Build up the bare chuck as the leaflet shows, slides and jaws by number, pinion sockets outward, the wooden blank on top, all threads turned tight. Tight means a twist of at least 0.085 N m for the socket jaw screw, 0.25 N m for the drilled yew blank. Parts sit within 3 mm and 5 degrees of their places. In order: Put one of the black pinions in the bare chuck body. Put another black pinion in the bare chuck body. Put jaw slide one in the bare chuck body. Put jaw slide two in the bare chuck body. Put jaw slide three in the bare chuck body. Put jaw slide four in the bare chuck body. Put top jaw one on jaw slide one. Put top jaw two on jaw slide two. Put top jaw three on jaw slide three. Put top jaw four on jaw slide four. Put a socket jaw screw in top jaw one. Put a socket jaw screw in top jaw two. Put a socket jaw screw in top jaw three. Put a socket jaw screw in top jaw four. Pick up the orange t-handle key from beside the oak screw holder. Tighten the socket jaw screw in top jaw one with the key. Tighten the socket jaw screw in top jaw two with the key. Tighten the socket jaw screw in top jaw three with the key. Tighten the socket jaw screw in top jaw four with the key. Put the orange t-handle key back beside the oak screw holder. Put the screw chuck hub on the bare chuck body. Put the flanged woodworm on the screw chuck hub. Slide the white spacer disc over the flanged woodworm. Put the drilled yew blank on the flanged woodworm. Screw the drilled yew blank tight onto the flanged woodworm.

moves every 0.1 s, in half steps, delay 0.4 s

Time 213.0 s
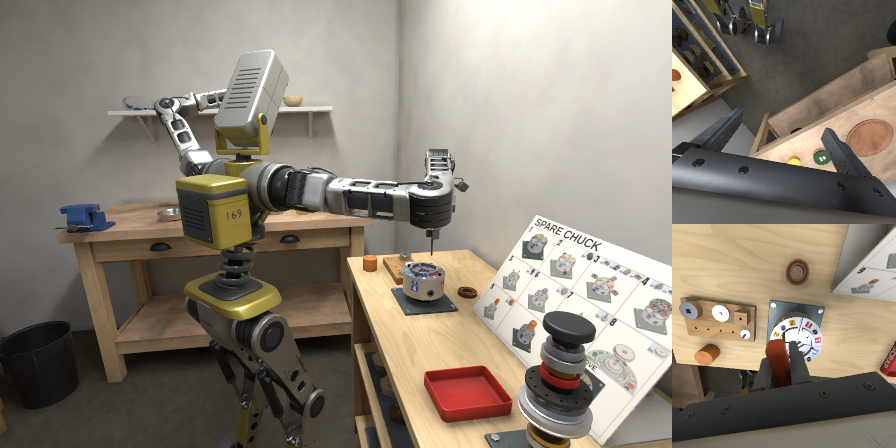C516 R567581483498600499546500411015e546540416 L420527591500600500422500562110e357488560

R499522502500508500500
R498508499500550500500
R498504499500594500500
R498504499499616502500
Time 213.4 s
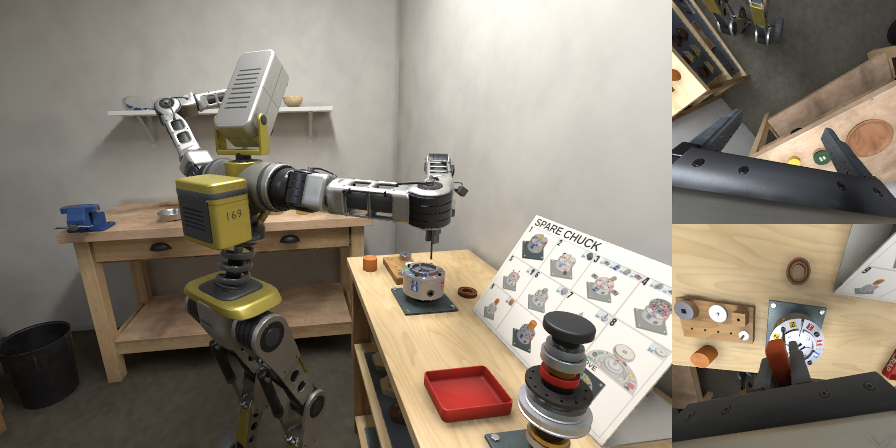C516 R567586483498600498546500411015e546541415 L420527591500600500422500562110e357488560

R497504500499622502500
R497504500499622502500
R497504500499622502500
R498504499500622503500
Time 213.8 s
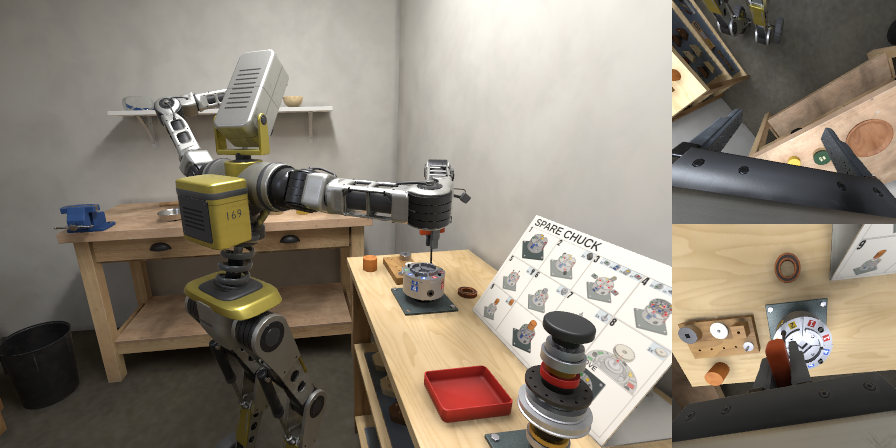C516 R567588483498600500514500401015e546541415 L420527591500600500422500562110e357488560

R500504500500622503500
R500504500499622502500
R499504502499622502500
R500504500499622502500
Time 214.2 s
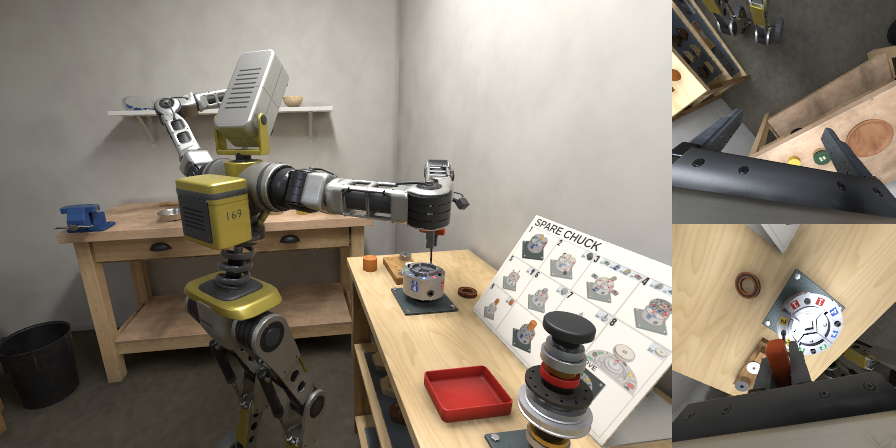C516 R567588483499600502432500426015e545541414 L420527591500600500422500562110e357488560

R500504500502622501500
R498504499502622501500
R498504499500622500500
R500504500499622502500
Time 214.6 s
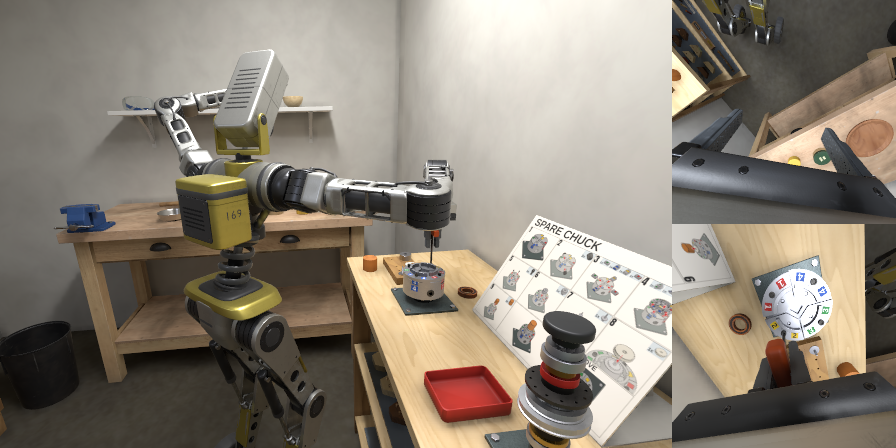C516 R567588483501600502401500517015e545541413 L420527591500600500422500562110e357488560

R500504500500622503500
R501504498502624501500
R500504497500624500500
R498504499500622500500
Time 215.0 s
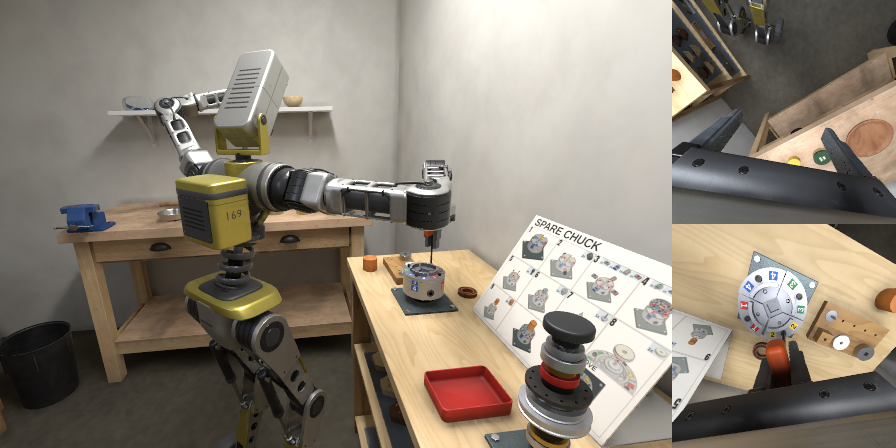C516 R567588483503600502441500581015e545541413 L420527591500600500422500562110e357488560

R498502499500614500500
R500496500500572500500
R500490500499520502500e502494504 Le498500499
R502486501500458500500
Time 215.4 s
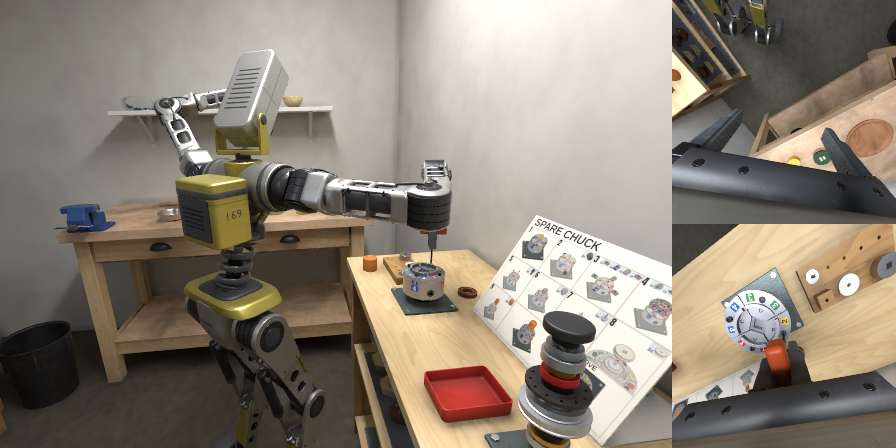C516 R567588483503600500526499596015e545541414 L420527591500600500422500562110e357488560

R502488501500410500500
R502494501500386500500
R500494503500384500500
R499494502500384500500
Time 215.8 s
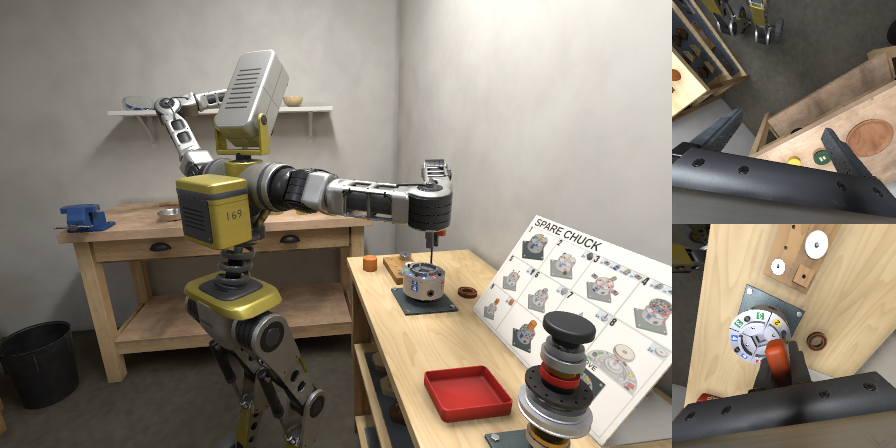C516 R567588483502600498571500571015e546541415 L420527591500600500422500562110e357488560

R499494502499382502500
R499496502499382502500
R499496502500382500500
R500494500500382500500
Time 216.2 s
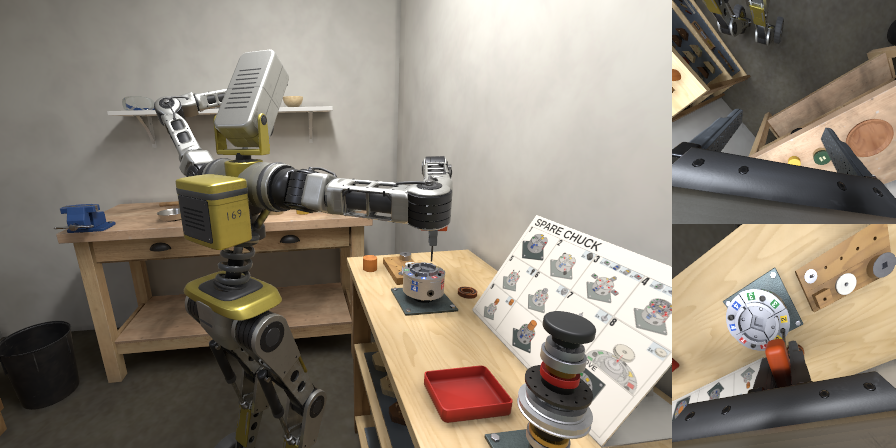C516 R568586483503600500505500600015e545540414 L420527591500600500422500562110e357488560

R500494500500382500500
R499496502500382500500
R497496500500382500500
R498494499500382500500
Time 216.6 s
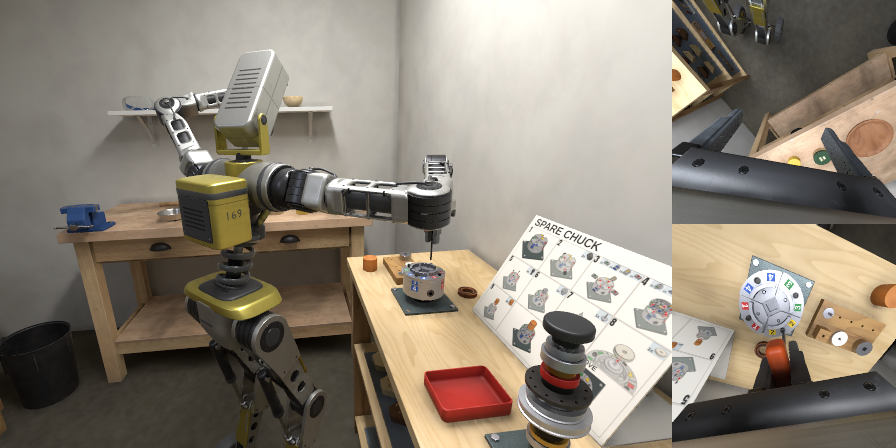C516 R567585483501600502428500569015e545540414 L420527591500600500422500562110e357488560

R498494499500382500500
R498494499500382500500
R500494500500382500500
R501494498500382500500
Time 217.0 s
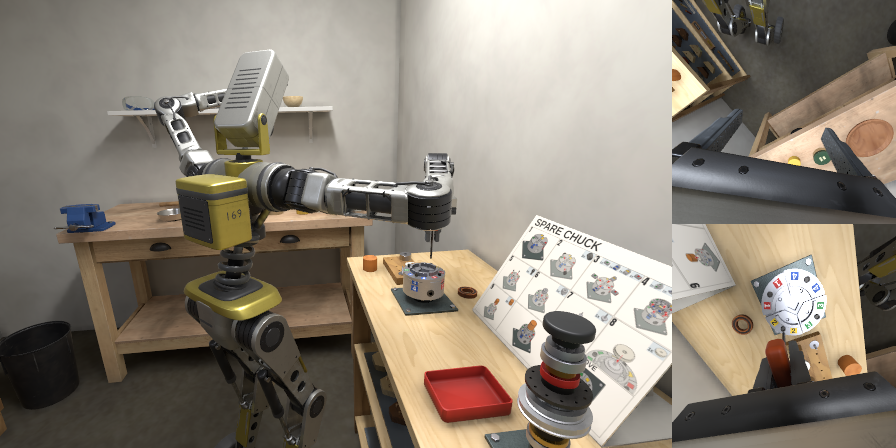C516 R567583483499600502402500480015e545541414 L420527591500600500422500562110e357488560

R500496497500382500500e505496504
R500496497500382500500 Le499506504
R500496500500390500500e503498503
R500496500500430500500
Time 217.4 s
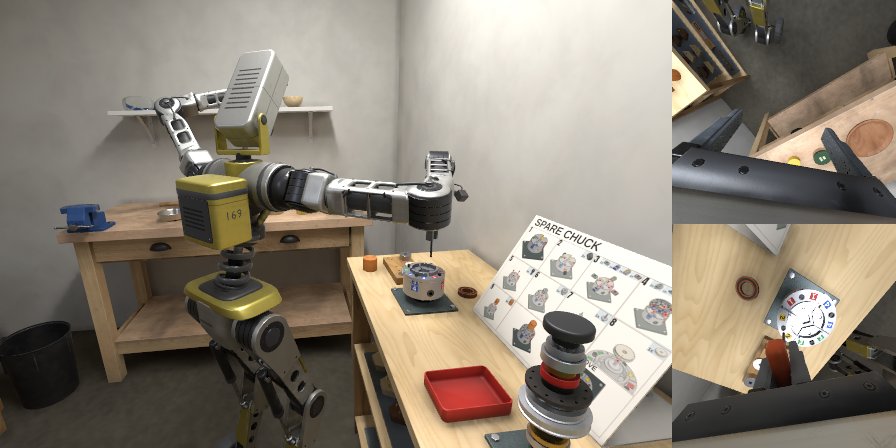C516 R567582483498600501442500418015e546541415 L420527591500600500422500562110e357488560

R500498500500474500500
hold
R500500500500500500500
R500502500
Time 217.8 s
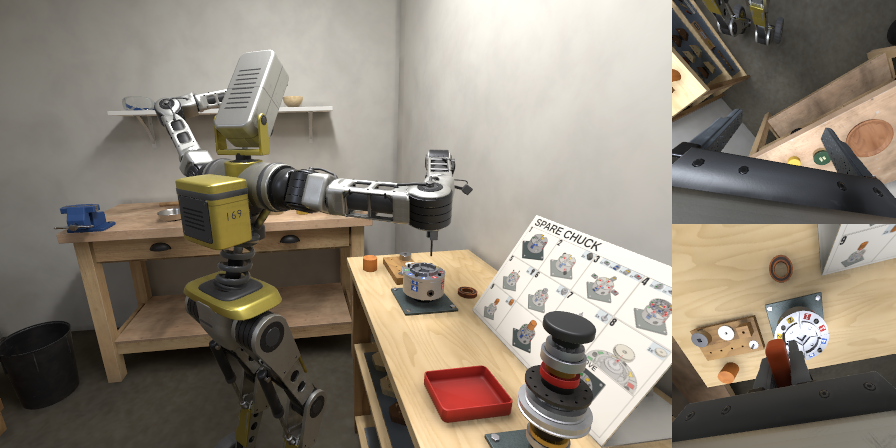C516 R567581483497600499522499402015e546541416 L420527591500600500422500562110e356488561

R500522500
R502542501
R502538501
R500522500500508500500
R498508499501548498500
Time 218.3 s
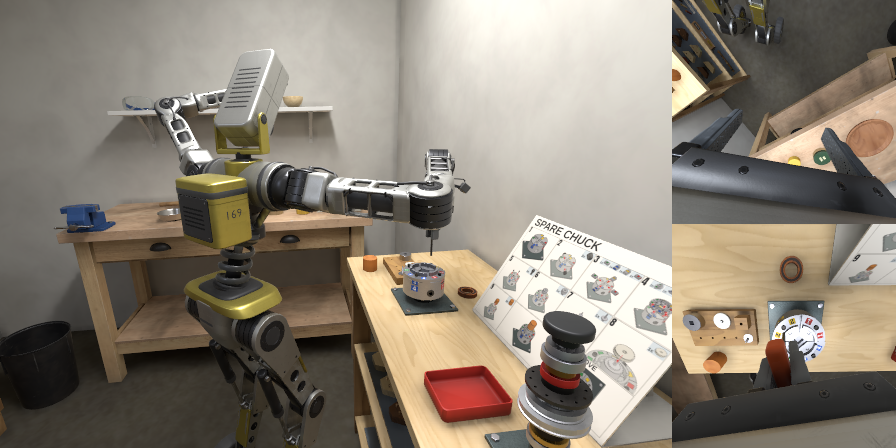C516 R567581483498600499533499406015e546541416 L420527591500600500422500562110e356488561

R498502499501594498500
R498502499500616500500
R500502500499620502500
R499502502499622502500
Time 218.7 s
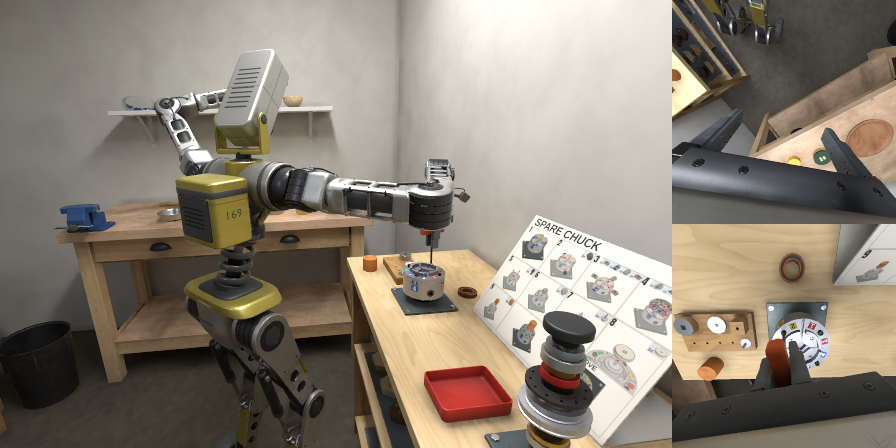C516 R567588483498600499528499404015e546541415 L420527591500600500422500562110e356488561

R499502502500622500500
R500502500500622500500
R500502500502622501500
R500502500502622501500
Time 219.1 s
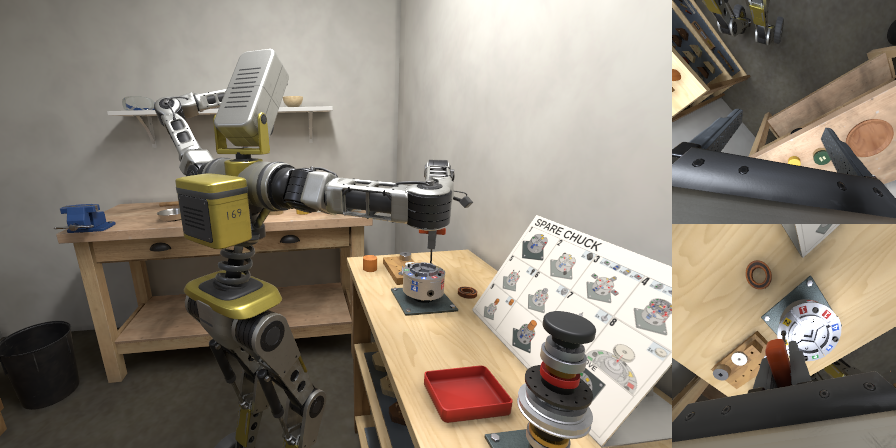C516 R567588483498600501458500409015e545541414 L420527591500600500422500562110e356488561

R502502501500622500500
R502502501499622502500
R502502501500622500500
R500502500500620500500
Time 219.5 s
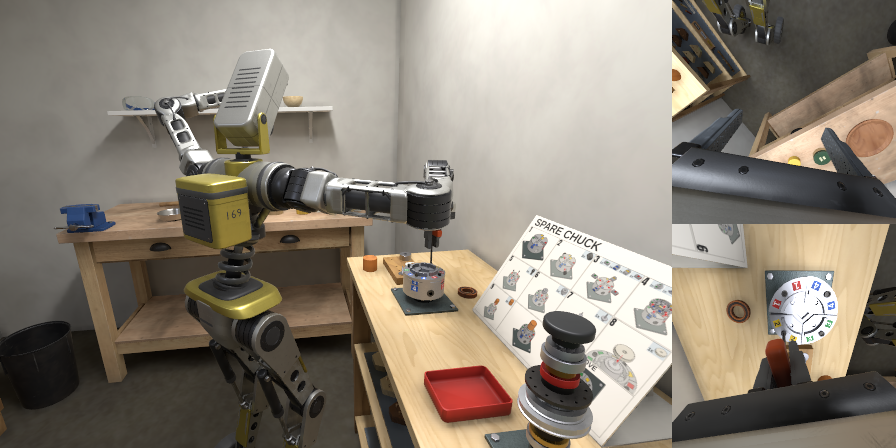C516 R567588483500600502403500476015e545540413 L420527591500600500422500562110e356488561

R500502500501620498500
R501502498500622500500
R501502498502622501500
R501502498500622500500
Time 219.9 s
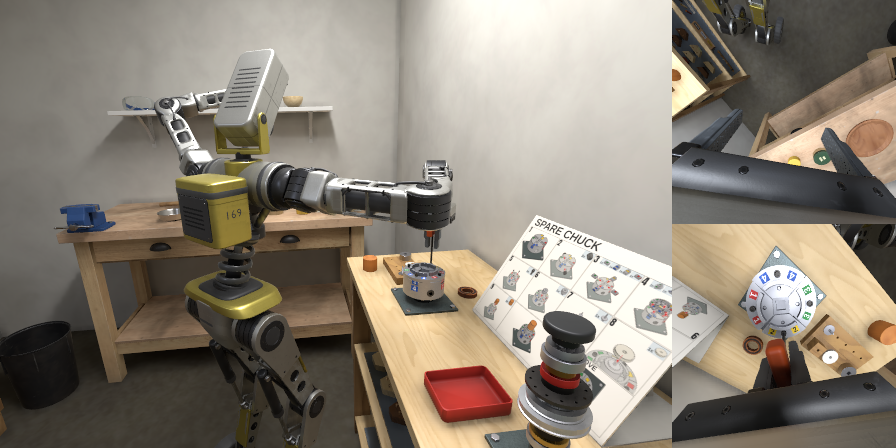C516 R567588483501600501420500560015e545541414 L420527591500600500422500562110e356488561

R500502500501622498500
R501502498500622500500
R501502498500614500500
R500496500500572500500e502494501 Le501500498
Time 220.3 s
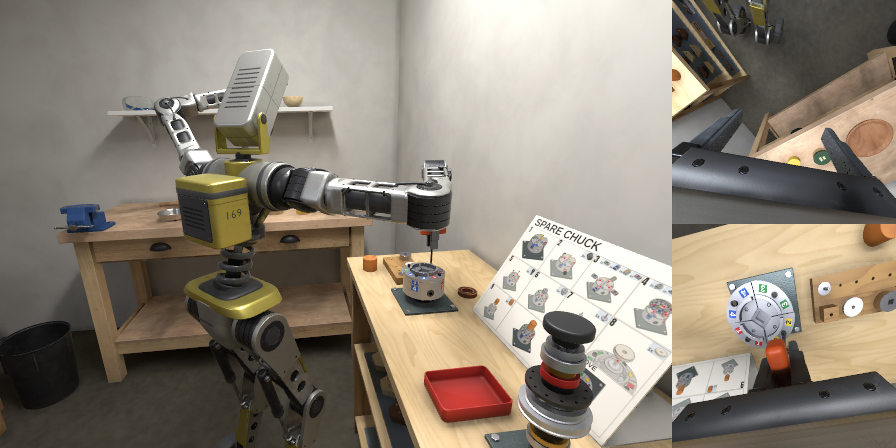C516 R567588483502600500496500600015e545541414 L420527591500600500422500562110e356488561

R500488500500520500500
R502486501501458498500
R502490501500410500500
R503492503500386500500
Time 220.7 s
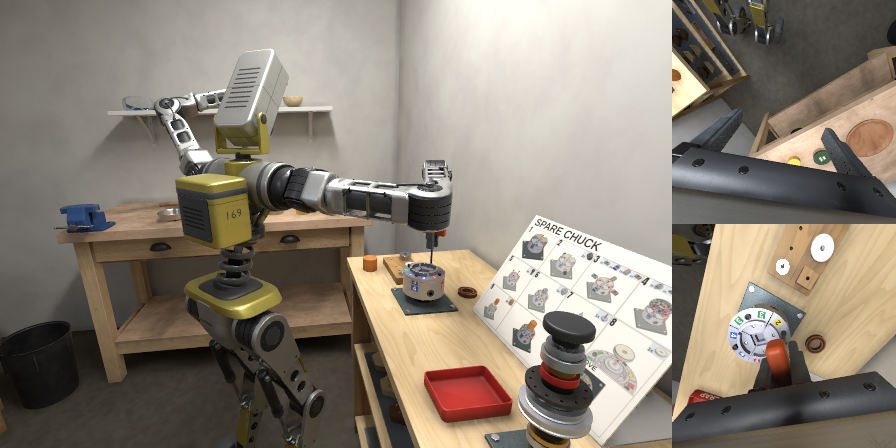C516 R567588483501600498573500568015e546542415 L420527591500600500422500562110e356488561

R502494501500384500500
R499496502500384500500
R499494502500382500500
R500494503500382500500
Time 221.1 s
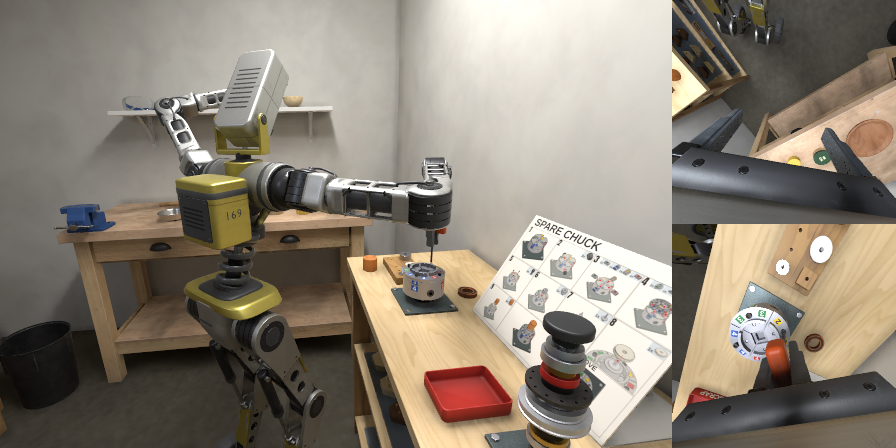C516 R568586483502600499558500582015e546541415 L420526591500600500422500562110e356488561

R500494500500382500500
R500496500500382500500
R499494502500382500500
R499494502500382500500
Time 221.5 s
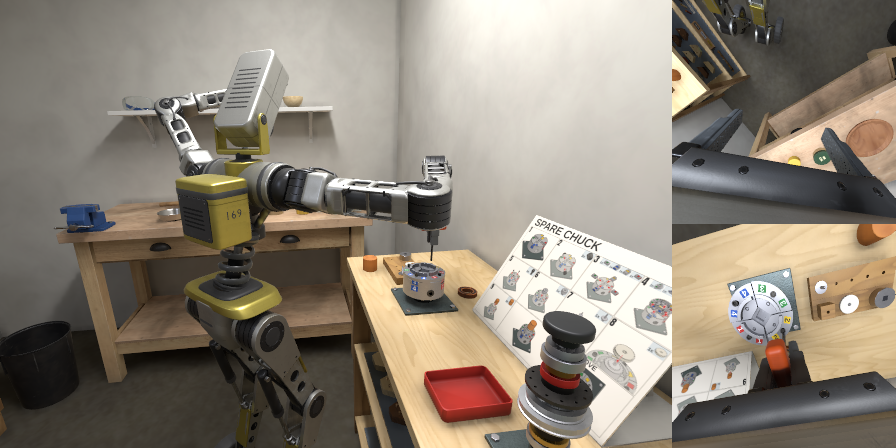C516 R568585483502600501476500597015e545540414 L420527591500600500422500562110e356488561

R497496500498382499500
R498496499498382499500
R498494499500382500500
R498494499499382502500
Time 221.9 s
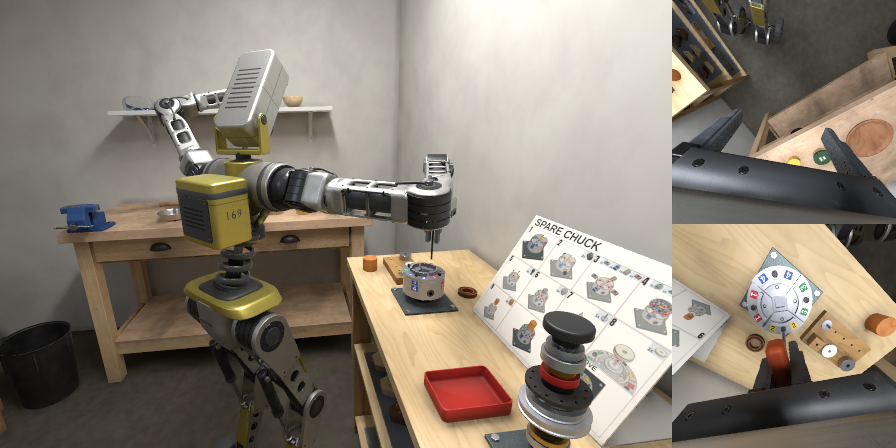C516 R568584483501600503411500546015e545540414 L420527591500600500422500562110e356488561

R500494500500382500500
R500494500500382500500
R498496499500382500500
R498496499500382500500e505496504
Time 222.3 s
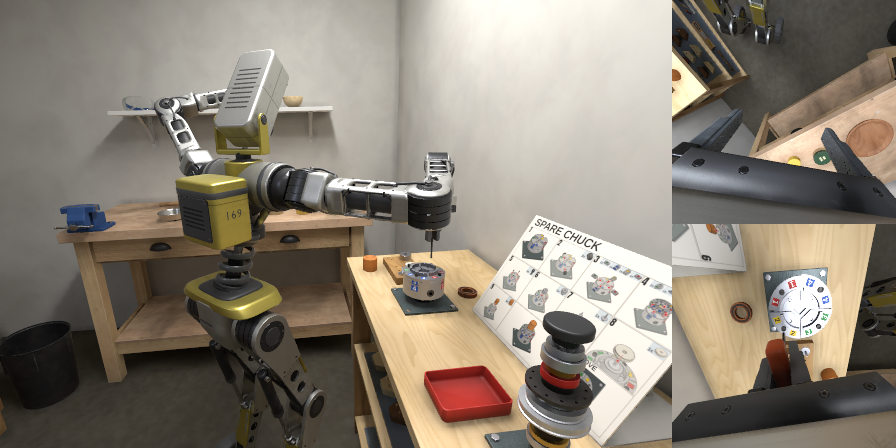C516 R567583483499600502412500453015e546541415 L420527591500600500422500562110e356488561

R501496498500390500500
R501496498500430500500
hold
R500500500500496500500
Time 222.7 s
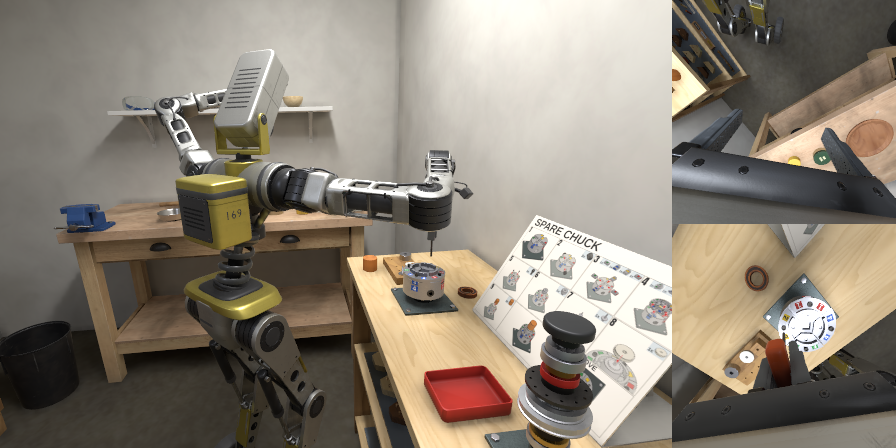C516 R567582483498600500468500405015e546541416 L420527591500600500422500562110e356488561

hold
hold
R500522500
R498542499
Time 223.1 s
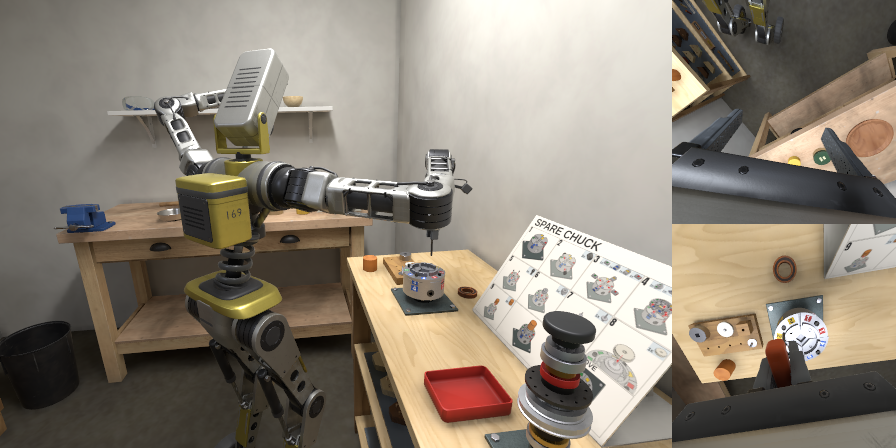C516 R567581483498600499520500402015e546541416 L420527591500600500422500562110e356488561

R498540499
R500522500500508500500
R500508500500548500500
R497502500500592500500
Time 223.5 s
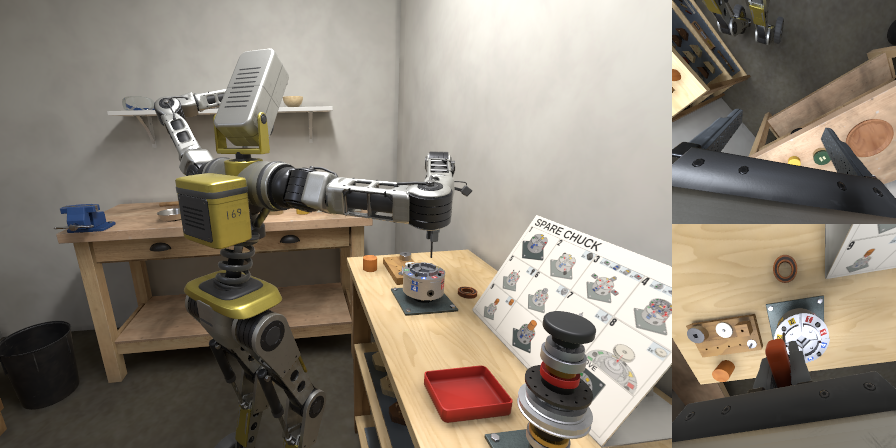C516 R567584483498600499520499402015e546541416 L420527591500600500422500562110e356488561

R497502500500614500500
R499502502500618500500
R499502502500620500500
R500502500500620500500
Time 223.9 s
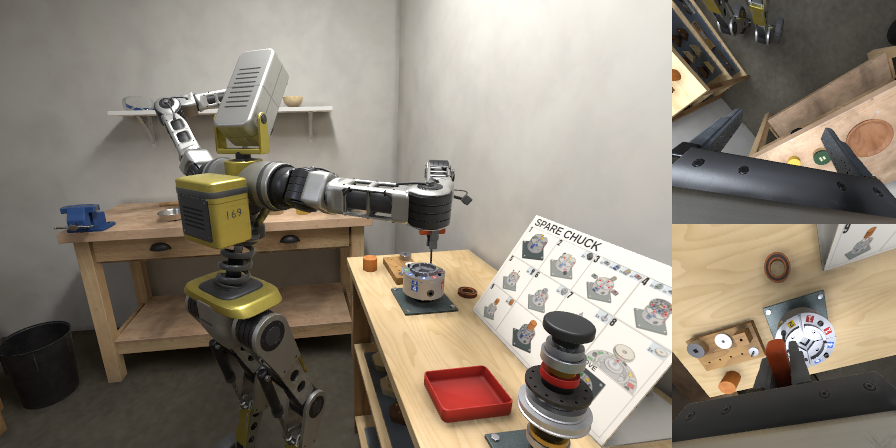C516 R567588483498600500497500400015e546541415 L420527591500600500422500562110e356488561

R500502500502620501500
R500502500500620503500
R502502501500620503500
R502502501500620500500
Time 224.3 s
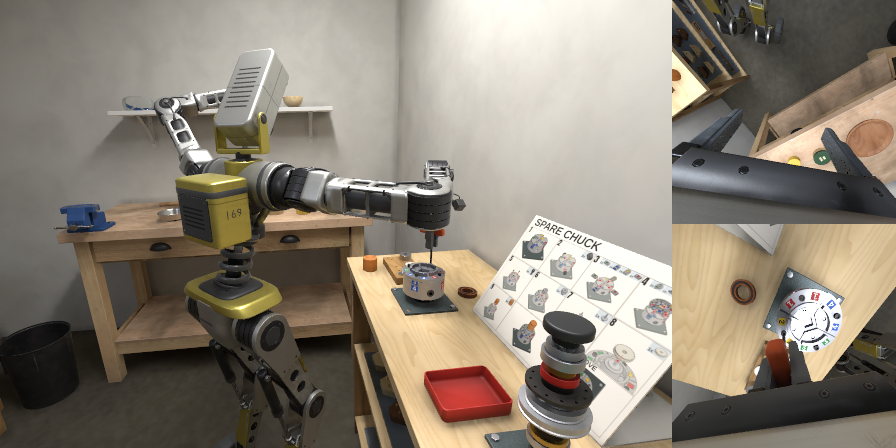C516 R567588483499600502422500438015e545541414 L420527591500600500422500562110e356488561

R500502500500620500500
R500502500500620500500
R500502500502620501500
R500502500500620500500
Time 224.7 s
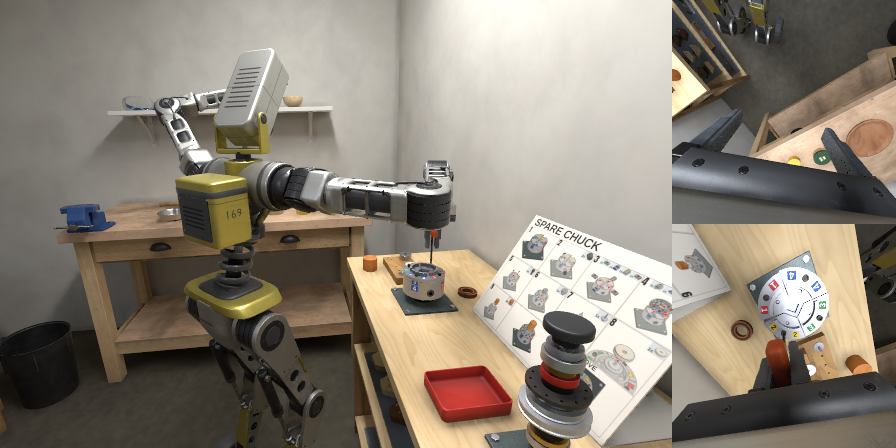C516 R567589483501600502405500530015e545540413 L420527591500600500422500562110e356488561

R500502500500620500500
R500502500500620500500
R501502498502620501500
R501502498501620498500
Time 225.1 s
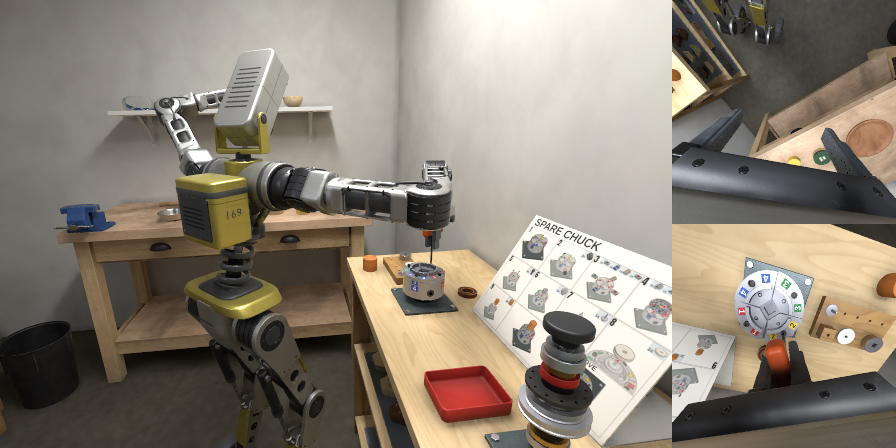C516 R567589483502600501452500588015e545541413 L420527591500600500422500562110e356488561

R500502500501620498500
R500502500500612500500
R500502500502572501500
hold
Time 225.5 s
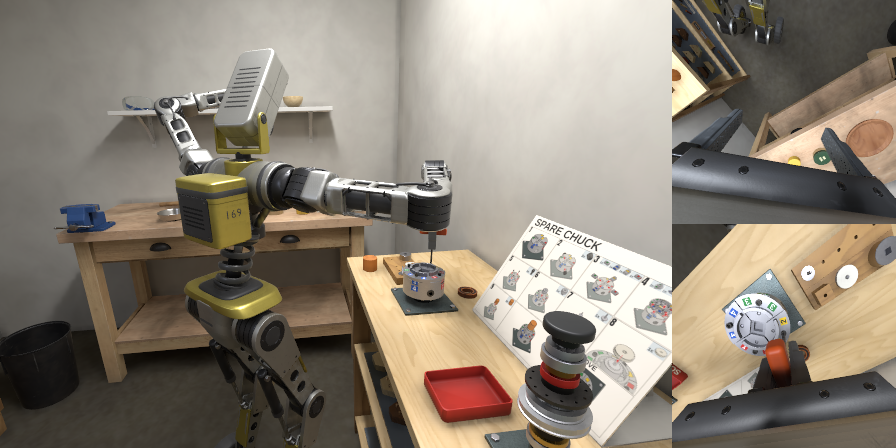C516 R567589482502600499546500589015e545542415 L420527591500600500422500562110e356488561

R500502500500506500500
hold
hold
R500502500502490501500
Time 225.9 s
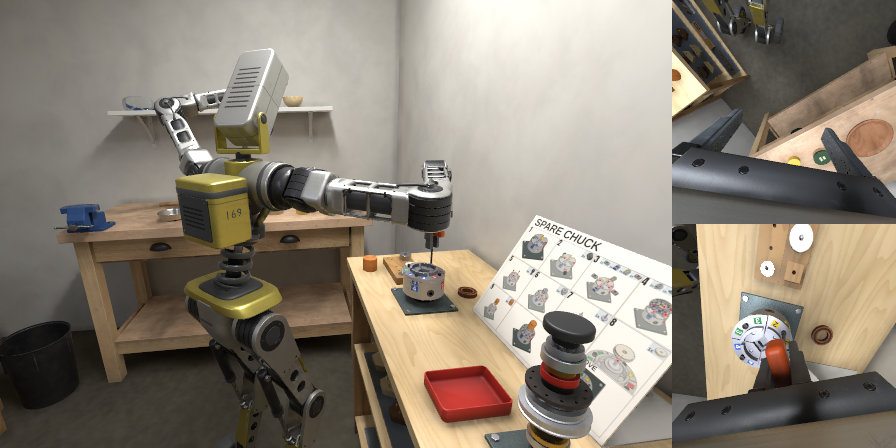C516 R567589482502600498585500553015e546542415 L420527591500600500422500562110e356488561

R500498500502480501500
R500476500500472500500
R500452500500462500500
R497446500500434500500
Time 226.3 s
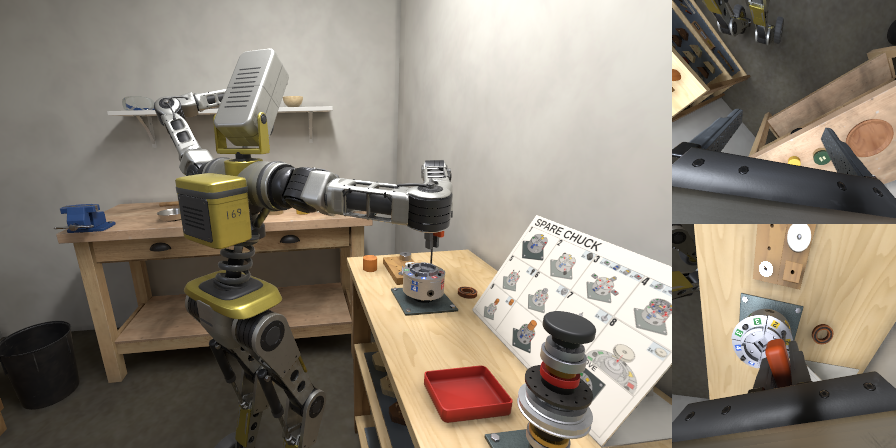C516 R567589482502600498584500555015e546542415 L420527591500600500422500562110e356488561

R493456499500406500500
R489472501500392500500
R487484500500390500500
R487492500500392500500
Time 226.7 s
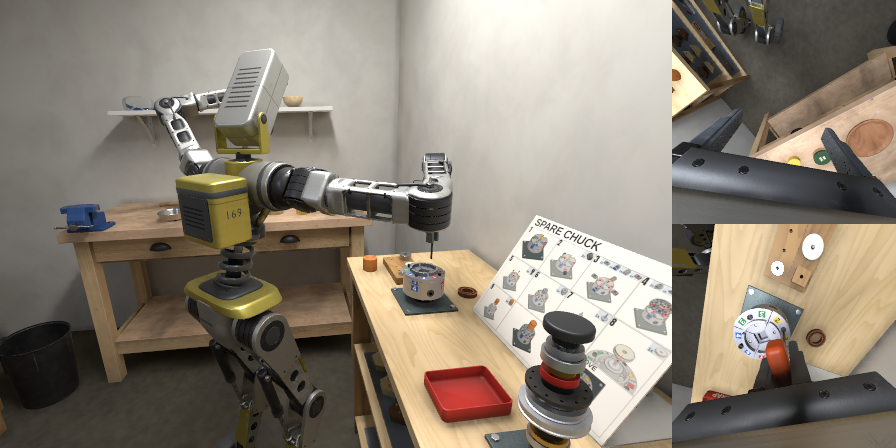C516 R567581482502600499563500578015e546541415 L420527591500600500422500562110e356488561

R486496498500392500500
R486498498500390500500
R486500498500390500500
R484500500500390500500
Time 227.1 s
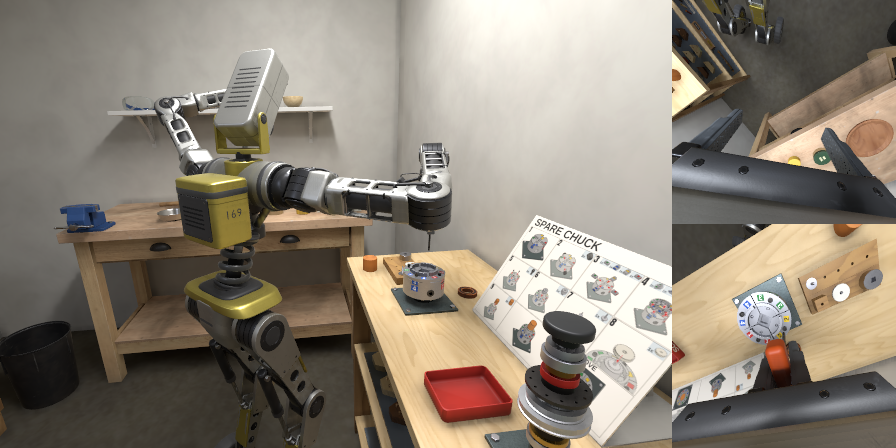C516 R565577482503600501489499599015e545540414 L420527591500600500422500562110e356488561

R484500500500390500500
R486500498500390500500
R486500498500390500500
R486500498498390499500
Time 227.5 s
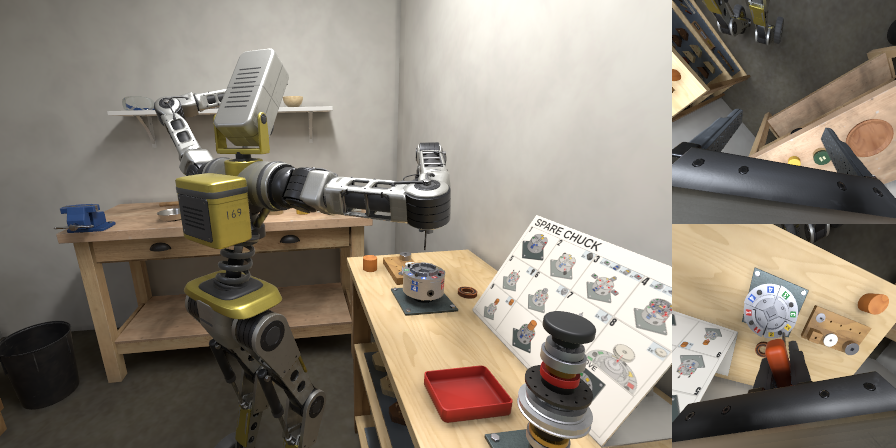C516 R562577482501600503428499569015e544539413 L420527591500600500422500562110e356488561

R486500498498390499500
R483500498500392500500
R483500498500392500500
R484500497500390500500
